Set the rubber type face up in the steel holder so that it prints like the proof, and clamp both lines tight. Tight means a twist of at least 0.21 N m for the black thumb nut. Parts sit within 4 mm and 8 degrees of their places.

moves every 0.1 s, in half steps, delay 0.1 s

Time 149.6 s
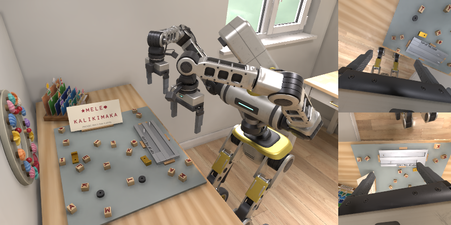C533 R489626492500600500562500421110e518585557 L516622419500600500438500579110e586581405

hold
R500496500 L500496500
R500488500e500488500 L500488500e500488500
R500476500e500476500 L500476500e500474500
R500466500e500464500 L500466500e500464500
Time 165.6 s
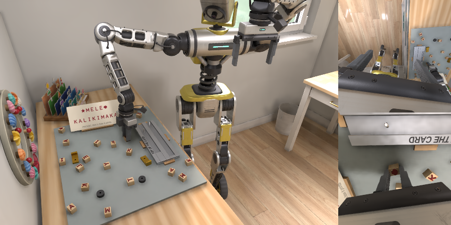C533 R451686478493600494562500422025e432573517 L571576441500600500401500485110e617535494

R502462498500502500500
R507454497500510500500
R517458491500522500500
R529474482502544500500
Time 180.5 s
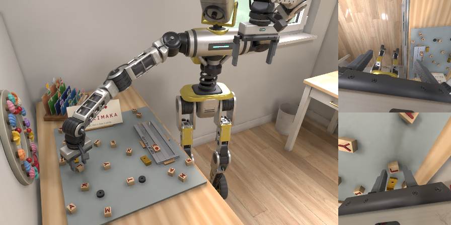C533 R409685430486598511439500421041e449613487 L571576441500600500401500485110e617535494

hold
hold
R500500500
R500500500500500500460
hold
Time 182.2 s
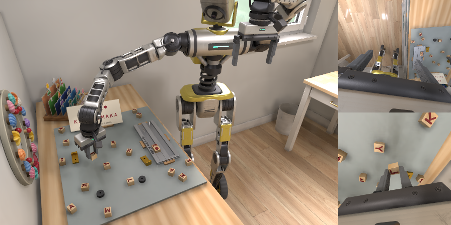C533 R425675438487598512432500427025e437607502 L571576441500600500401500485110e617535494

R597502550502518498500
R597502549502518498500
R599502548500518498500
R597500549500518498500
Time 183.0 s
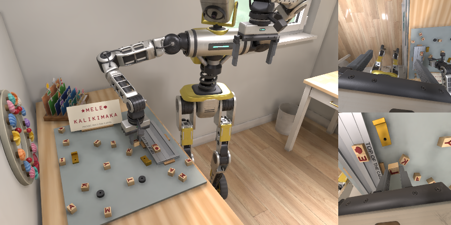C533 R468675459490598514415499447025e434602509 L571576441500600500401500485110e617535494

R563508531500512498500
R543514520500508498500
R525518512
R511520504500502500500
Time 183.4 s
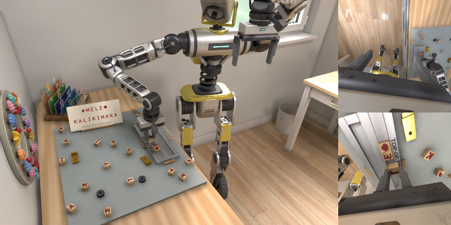C533 R481677467492598515410500455025e436608508 L571576441500600500401500485110e617535494

R502518502
R500512500
R500506500
hold
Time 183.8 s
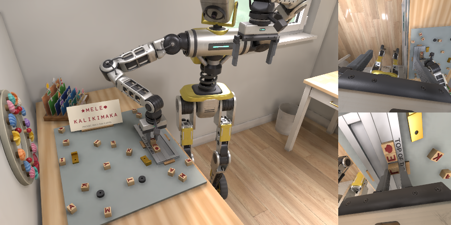C533 R483681467492598516410500456025e436610507 L571576441500600500401500485110e617535494

hold
hold
R500502500
R500506498
R501510496
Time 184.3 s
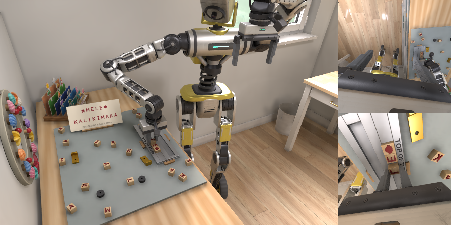C533 R483681467492598516410500456025e436611507 L571576441500600500401500485110e617535494

R503512495
R503510493
R503508493
hold
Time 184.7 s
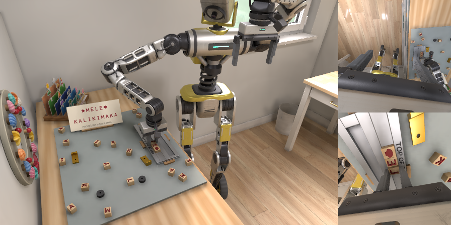C533 R483684466492598516410500456025e437613507 L571576441500600500401500485110e617535494

hold
hold
R500502500500500500513
hold
hold
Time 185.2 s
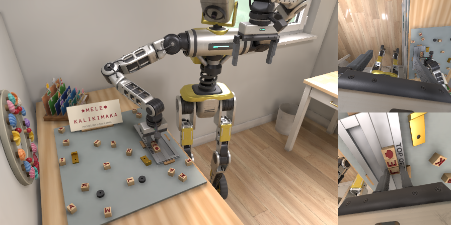C533 R484684466492598516410500456038e438613506 L571576441500600500401500485110e617535494

hold
R500492500
R500480500
R499470504500502500500
R495470515500506500500
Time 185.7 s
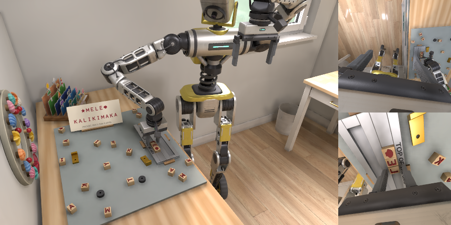C533 R484682466492598516410500456038e437613506 L571576441500600500401500485110e617535494

R488476533502514502503
R480486557504524501500
R474494576504530501500
R468498590506536501500
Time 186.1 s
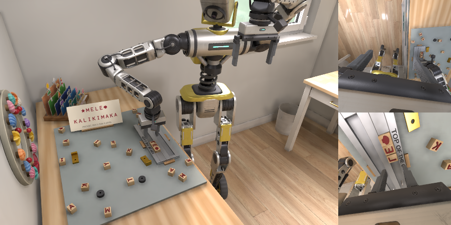C533 R481677473493598518406500466041e434603510 L571576441500600500401500485110e617535494

R466500596506540501500
R466500598506540501500
R468500598506540499500
R468500596506540499500
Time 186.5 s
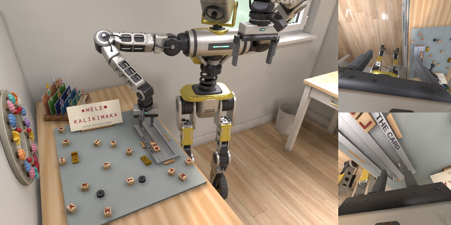C533 R474677493498597523400499493041e431578516 L571576441500600500401500485110e617535494

R468498596506540499500
R468498596506540499500
R469500592506538499500
R473502581506532499500
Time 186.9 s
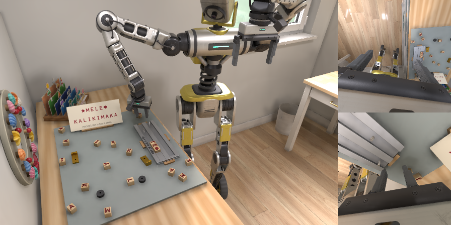C533 R467677514506596527403500524041e436559518 L571576441500600500401500485110e617535494

R479506561504526497500
R485514540504518497500
R492516524502508500500
R496514511502502500500
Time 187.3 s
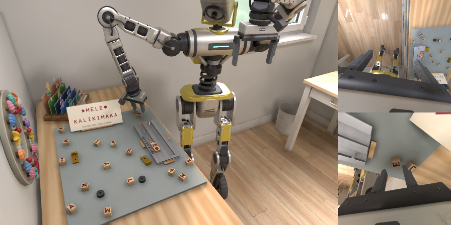C533 R462678528513595527410500543041e437556518 L571576441500600500401500485110e617535494

R500508502500502500500
R500502500
hold
hold
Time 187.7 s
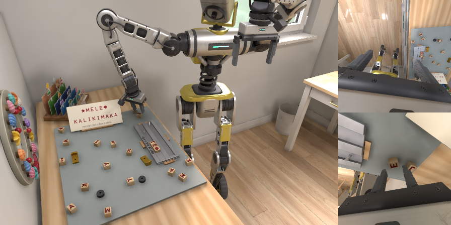C533 R462680530514595527411500545041e437558518 L571576441500600500401500485110e617535494

hold
R500514500500502500500
R500526498500504500500
R500528498
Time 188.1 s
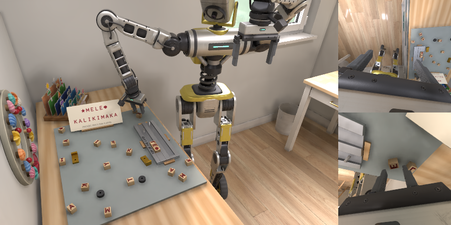C533 R462682530514595527411500546041e436559518 L571576441500600500401500485110e617535494

R500520500
R500512500
R500506500500500500460
hold
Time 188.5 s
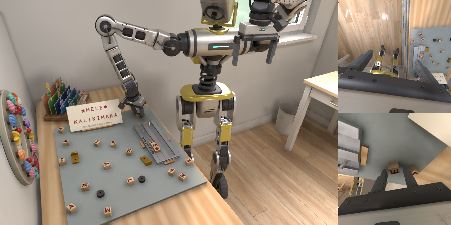C533 R462686529514595527411500546039e434564519 L571576441500600500401500485110e617535494

hold
hold
R500496500
R500480500
R502462498
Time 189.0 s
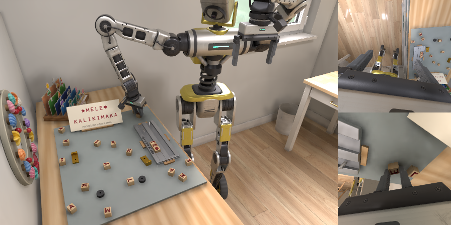C533 R462685529514595527411500546025e434564519 L570576441500600500401500485110e617535494

R504454491500496500500
R508458480500490500500
R513474463500480500500
R520488443500472500500
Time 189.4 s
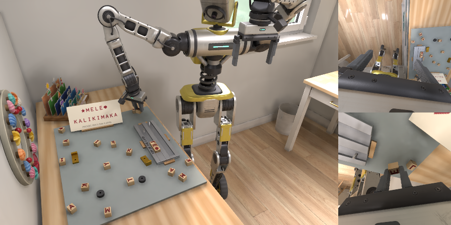C533 R463676526512595528409500541025e438555518 L571576441500600500401500485110e617535494

R525496428502466500500
R527500417500462500500
R528502413500460500500
R528500413500460500500
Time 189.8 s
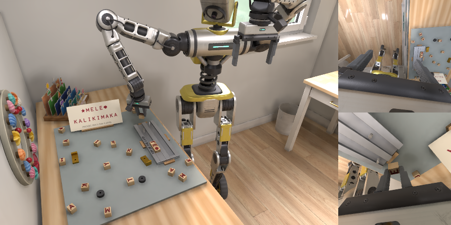C533 R468675510505595531401500516025e436560517 L571576441500600500401500485110e617535494

R528500413500460500500
R528500411500458500500
R526502412498458500500
R526502413498460500500
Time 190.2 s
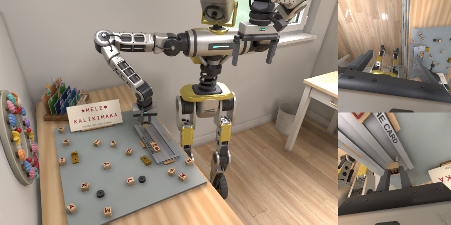C533 R474675491495595531401500485025e431581514 L571576441500600500401500485110e617535494

R524502424500464500500
R522504435500470502500
R515510452500478502500
R511516471500486500500
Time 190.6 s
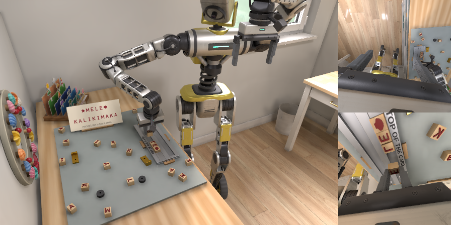C533 R480676475488595529408500461025e435609510 L571576441500600500401500485110e617535494

R504520487500492500500
R501520496
R500514498
R500508500
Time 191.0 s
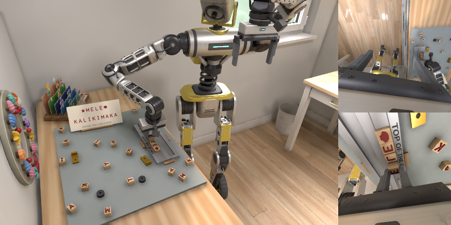C533 R480680472486595528410500456025e438615508 L571576441500600500401500485110e617535494

hold
hold
hold
R502504500
R504506497
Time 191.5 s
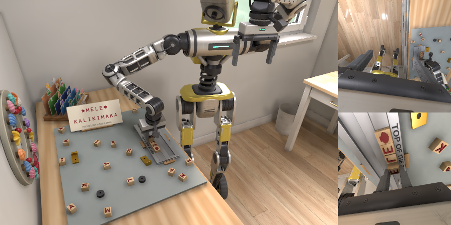C533 R480681472486595528410500456025e438616508 L571576441500600500401500485110e617535494

R503510495
R503512493
R503512493
R503508493
